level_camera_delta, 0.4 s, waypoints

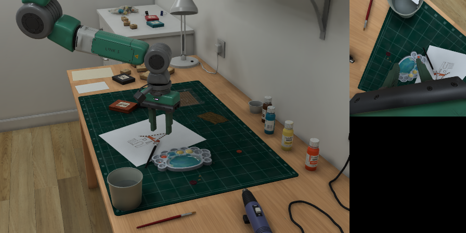R -51 597 1138, 0 100 0, -89 0 45, 42. Camera 775, -1 44 90, 100 2 0

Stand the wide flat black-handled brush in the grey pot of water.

R445605563500471500500
